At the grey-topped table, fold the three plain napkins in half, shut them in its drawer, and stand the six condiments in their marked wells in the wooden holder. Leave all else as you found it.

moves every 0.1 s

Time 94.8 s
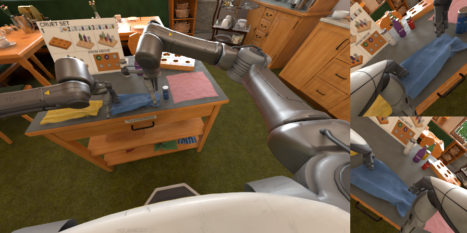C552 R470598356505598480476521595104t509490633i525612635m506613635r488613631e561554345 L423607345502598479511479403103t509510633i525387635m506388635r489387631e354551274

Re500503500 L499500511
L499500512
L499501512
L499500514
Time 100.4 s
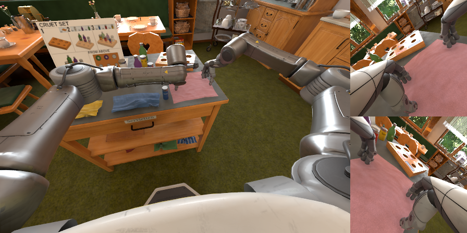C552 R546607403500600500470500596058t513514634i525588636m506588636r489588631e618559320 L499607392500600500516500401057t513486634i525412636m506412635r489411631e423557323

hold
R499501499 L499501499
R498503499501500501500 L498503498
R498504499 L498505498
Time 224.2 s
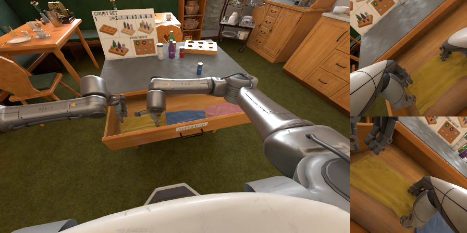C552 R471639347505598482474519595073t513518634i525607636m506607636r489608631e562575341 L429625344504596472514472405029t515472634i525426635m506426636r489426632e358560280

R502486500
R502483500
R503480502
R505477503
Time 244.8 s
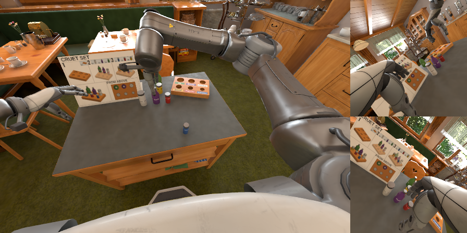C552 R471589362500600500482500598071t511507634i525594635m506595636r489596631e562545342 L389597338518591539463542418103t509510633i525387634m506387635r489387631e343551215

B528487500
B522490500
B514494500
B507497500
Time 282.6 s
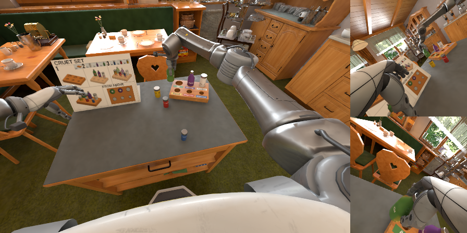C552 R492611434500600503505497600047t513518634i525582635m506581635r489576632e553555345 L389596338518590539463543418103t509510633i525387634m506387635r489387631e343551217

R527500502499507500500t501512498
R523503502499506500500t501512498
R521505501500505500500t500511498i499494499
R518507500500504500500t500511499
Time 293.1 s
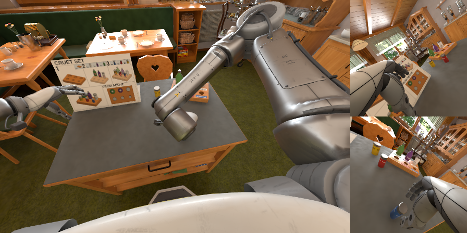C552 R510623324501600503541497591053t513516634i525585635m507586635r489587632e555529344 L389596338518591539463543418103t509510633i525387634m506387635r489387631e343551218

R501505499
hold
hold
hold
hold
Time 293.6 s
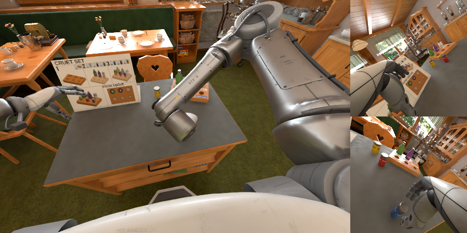C552 R510624324501600503541497591053t513516634i525585635m507586635r489587632e554529344 L389597338518590539463543418103t509510633i525387634m506387635r489387631e343551218

R501500499
R501500500
R501500500
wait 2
R500503499
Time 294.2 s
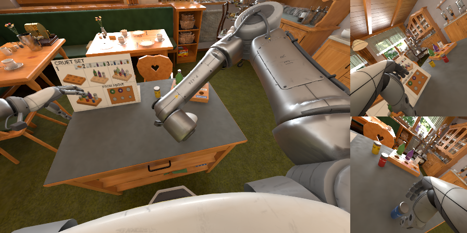C552 R510624324501600503541497591053t513516634i525585635m507586635r489587632e554529344 L389597338518590539463543418103t509510633i525387634m506387635r489387631e343551218

R500507499
R500510500
R501510500
R501510499
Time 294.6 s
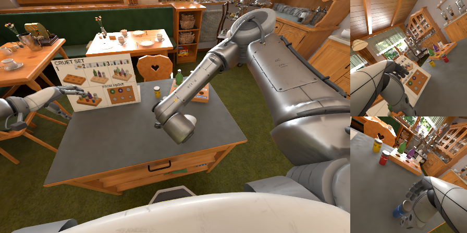C552 R510628324501600503541497591053t513516634i525585635m507586635r489587632e553533344 L389597338518590539463543418103t509510633i525387634m506387635r489387631e343551218

R501510499
R501510499
R501509499
R501506499
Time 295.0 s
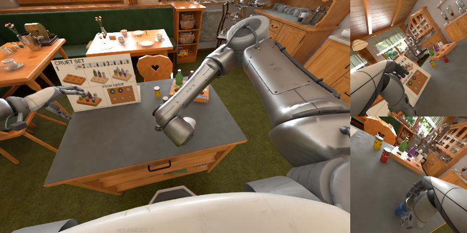C552 R510632324501600503541497591053t513516634i525585635m507586635r489587632e552536345 L389597338518590539463543418103t509510633i525387634m506387635r489387631e343551218

hold
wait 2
Rt501503500i500497500m500496500r500496500
Rt501507500i500493500m500493500r500493500
Rt502510500i500490500m500490500r500490500
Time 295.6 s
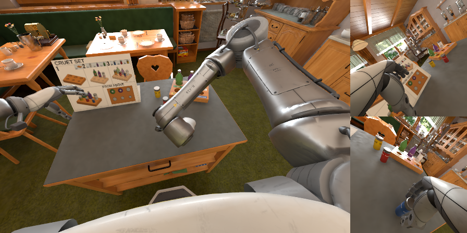C552 R510633324501600503541497591047t513519634i525582635m506582635r489583632e552537345 L389597338518590539463543418103t509510633i525387634m506387635r489387631e343551218

Rt502511500i500489500m500490500r500489500
Rt502509500i500495500m500495500r500494500
Rt500503500i500495500m500495500r500495500
Rt500503500r500497500
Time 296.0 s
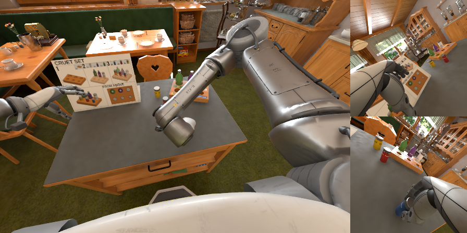C552 R510633324501600503541497591028t515529634i525573636m506573636r489573632e552537345 L389597338518590539463543418103t509510633i525387634m506387635r489387631e343551218

Rt500504499i500497499m500498499r500495500
Rt501514496i499493498m500497498
Rt502522493i499489497m500495498
Rt501519494i499490497
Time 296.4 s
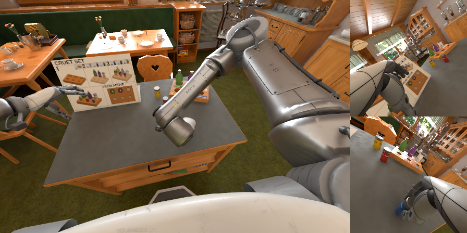C552 R510633324501600503541497591024t515532633i525572635m506572635r489568632e552537345 L389597338518590539463543418103t509510633i525387634m506387635r489387631e343551218

Rt501518495i499488497m500493498r500498500
Rt501517496
Rt501516496
Rt501515495i498490497m500494498
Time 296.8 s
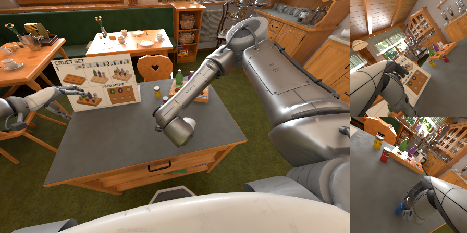C552 R510633324501600503541497591023t515531634i525571635m507571635r489566632e552537345 L389597338518590539463543418103t509510633i525387634m506387635r489387631e343551218

Rt501513496i499491497m500495498
Rt500511497i499493498m500496499
Rt500510497
Rt500511497
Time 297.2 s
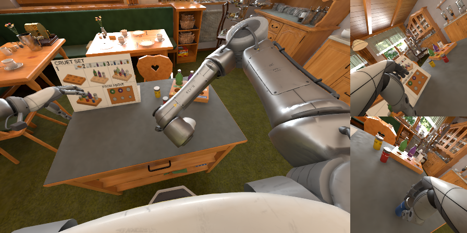C552 R510633324501600503541497591024t515531634i525571635m507571635r489566632e552537345 L389597338518590539463543418103t509510633i525387634m506387635r489387631e343551218

Rt501511498
Rt501511497
Rt501512497
Rt501511497
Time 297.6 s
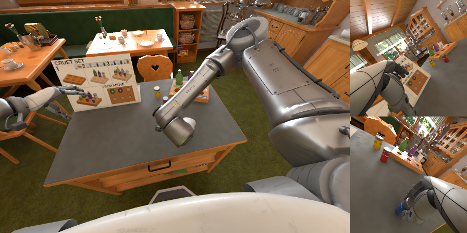C552 R510633324501600503541497591024t515531634i525571635m507571635r489566632e552537345 L389597338518590539463543418103t509510633i525387634m506387635r489387631e343551218

R501498500t501510498
R501495500t501510498
R501492499t501510498
R501490499t501510498i499494499m500497499
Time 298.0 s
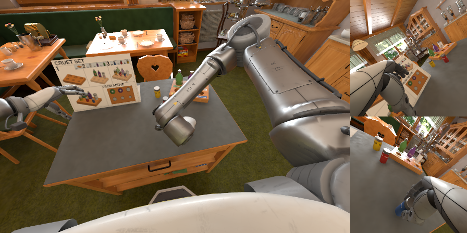C552 R510631324501600503541497591024t515530634i525571635m507571635r489566632e552535345 L389597338518590539463543418103t509510633i525387634m506387635r489387631e343551218

R502487501t501510498
R504483506t501510498
R507480512t501508498i499495499
R511477518t500507498m500498499
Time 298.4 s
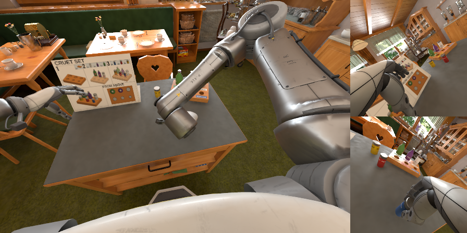C552 R512624328501600503541497591025t515530634i525571636m507571635r489566632e557529344 L389597338518590539463543418103t509510633i525387634m506387635r489387631e343551218

R513478523499499500500t500506498i499496498
R514480526t500505499i500496499
R515486528500499500500t500507499
R515491530501499500500t501511497i499494498m500497499
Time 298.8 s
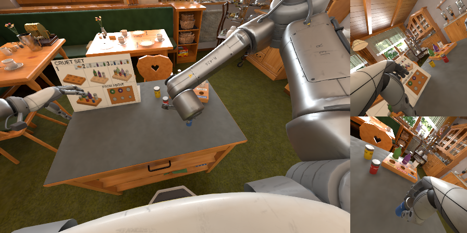C552 R517617339501600502540498592025t515530634i525571636m507571635r489566632e571520340 L389597338518590539463543418103t509510633i525387634m506387635r489387631e343551218

R516495533501498500500t501513497i499493498
R517495537t501512497m500496499r500499500
R518496541501498501500t501512497i499492498m500495499e529493489
R519496544500497501500t501511497
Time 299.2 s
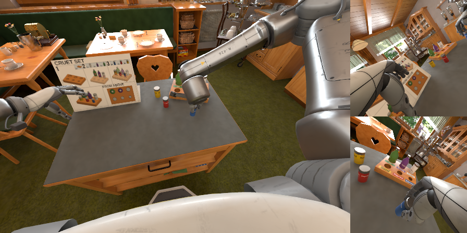C552 R523615355501600502537498593024t515531634i525571635m507571636r489565632e583517336 L389596338518590539463543418103t509510633i525387634m506387635r489387631e343551218

R520496546500497500500t501511497
R521496547501497500500t501511498
R521497547501497500500t501510498i499493499m500496499
R520498546501497500500t501510498
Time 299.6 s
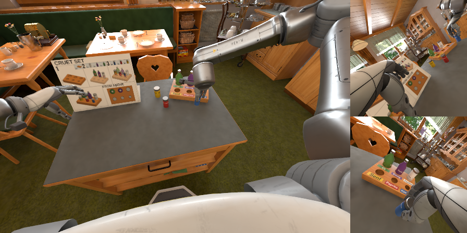C552 R531614375501600502533498594024t515530634i525571636m507571636r489565632e593517332 L389596338518590539463543418103t509510633i525387634m506387635r489387631e343551218

R519498544501497501500t501509498i499494499m500497499
R518498541501498501500t501507498i499495499
R516498538501498501500t501505499i499496499m500498499e503504500
R513499533501498500500t501504499i500497499
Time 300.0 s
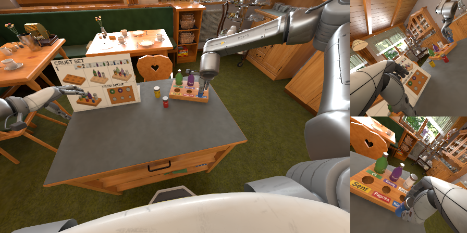C552 R538614392501600502530498595025t515530634i525571636m507571636r489565632e596519330 L389596338518590539463543418103t509510633i525387634m506387635r489387631e343552218

R511500528501498500500t501504499
R510502524501498500500
R510504522501498500500t501506499
R509507520501498501500t501508498i499496499
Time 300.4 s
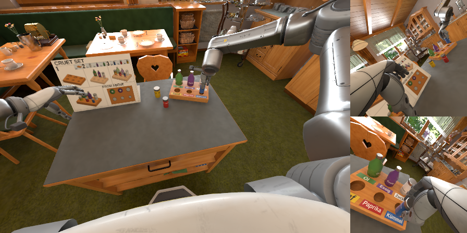C552 R542615402501600502527497596025t515529634i525571636m507571635r489565632e597521331 L389597338518590539463543418103t509510633i525387634m506387635r489387631e343551218

R507509517500498501500t501509498
R506509512
R504508508501499500500m500497499
R503507504i499495498
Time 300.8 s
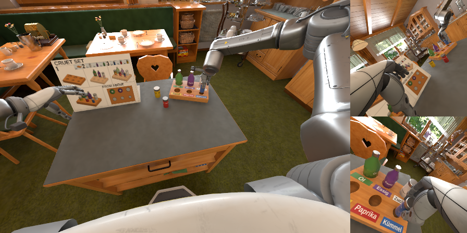C552 R544619407501600502525498597025t515530634i525571636m507571636r489565632e596525332 L389597338518591539463543418103t509510633i525387634m506387635r489387631e343551217

R502507502
R501506501t501509498i499495499
R501505500t502511498i499494499
Rt502512497i499493498m499496499
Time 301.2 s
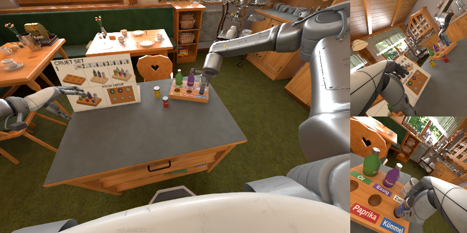C552 R544622408501600503525497597024t515531634i525571636m507571636r489565632e595527333 L389597338518591539463543418103t509510633i525387634m506387635r489387631e343551217

hold
Rt501510498m500496499
Rt501509498i499493499
R501499498
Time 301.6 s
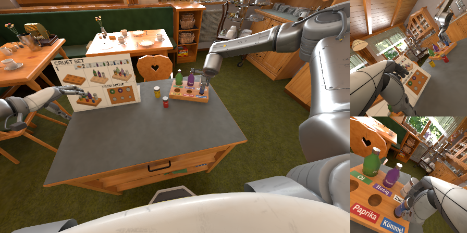C552 R544622408501600503525497597024t515530634i525571636m507571636r489565632e595527333 L389597338518590539463543418103t509510633i525387634m506387635r489387631e343551218

Rt501509498i500494499m500497499
R500500498t501508498i500495498
R500500498t501506498m500498499
R500501498t501505499i499496499
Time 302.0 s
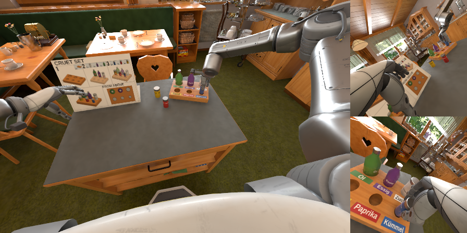C552 R544622407501600503525497597025t515530634i525571635m507571636r489565632e595527333 L389597338518590539463543418103t509510633i525387634m506387635r489387631e343551217

R501502498t501507498
R501503499t502511498i499494499m500497499
R501504499t502512497
R501504499i499493498
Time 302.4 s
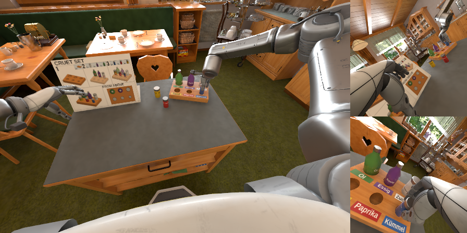C552 R544624407501600503525497597024t515531634i525571636m507571636r489565632e595528334 L389597338518590539463543418103t509510633i525387634m506387635r489387631e343551217

R501505499t501509498
R501505499
R501505499t501508498i499494498
R501504499
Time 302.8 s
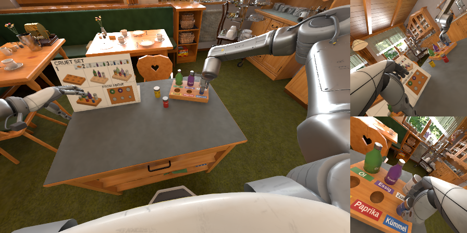C552 R544627407501600503525497597025t515530634i525571635m507571636r489565632e595529334 L389597338518590539463543418103t509510633i525387634m506387635r489387631e343551217

R501504499
R501504499t501510498
R501503499t501511498i499494499
R501502499i499493499
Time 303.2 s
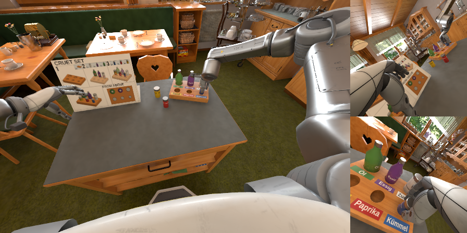C552 R544628407501600503525497597024t515530634i525571636m507571635r489565632e594530335 L389597338518590539463543418103t509510633i525387634m506387635r489387631e343551218

hold
Rt501509498i499493498
Rt501508498i499494498
Rt501506499i500495499
Rt501503500i500498500m500499500
Rt500501500i500500501m500500501
Rt500500499i500501500m500501500r500501500
Rt500499500
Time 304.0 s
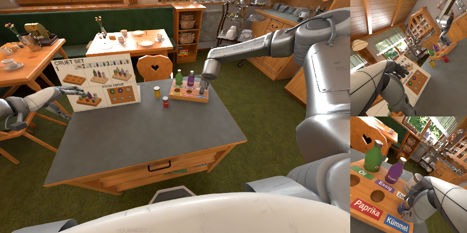C552 R544628407501600503525497597027t515529634i525572636m507572636r489566632e594531335 L389597338518590539463543418103t509510633i525387634m506387635r489387631e343552218

R501500499t500499500i500501499m500501499r500502500
Rt500499500m500502500r500502500
Rt499496500i499505500m500505500r500505500
Rt499494500i500507500m500507500r500510500
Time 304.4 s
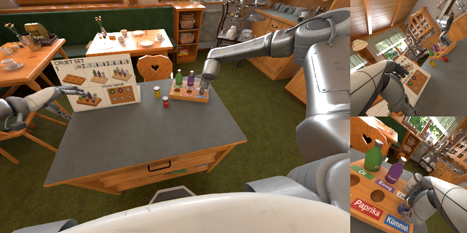C552 R544628407501600503525497597033t515526634i525575636m507576636r489570632e594531335 L389597338518590539463543418103t509510633i525387634m506387635r489387631e343551218

Rm500505500r500510500
Rr500508500
hold
hold
hold
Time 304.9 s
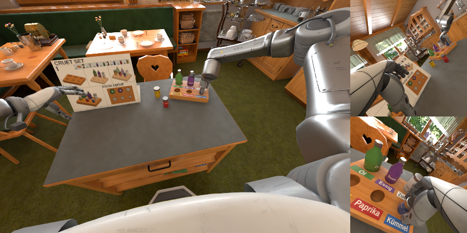C552 R544628407501600503525497597041t514522634i525580635m507579636r489580632e594531335 L389597338518590539463543418103t509510633i525387634m506387635r489387631e343551218

R501498499i500499500
hold
R501498499
R501497499
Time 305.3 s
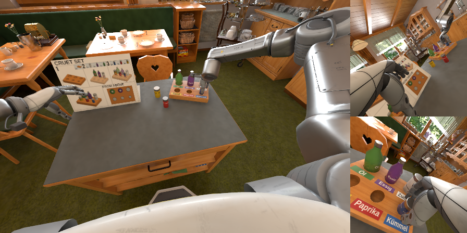C552 R544628407501600503525497597041t514522634i525579635m507579636r489580632e594530335 L389597338518590539463543418103t509510633i525387634m506387635r489387631e343551218

R501495499
R501491499
R501486498
R501482498
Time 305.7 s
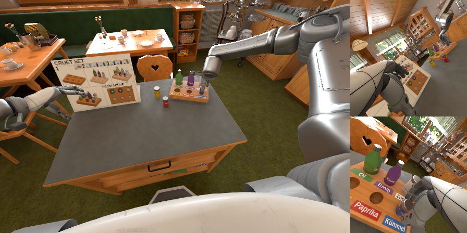C552 R544624407501600503525497597041t514522634i525579635m507579636r489580632e595529334 L389597338518590539463543418103t509510633i525387634m506387635r489387631e343551217

R500478498
R500482499
R500490499
hold
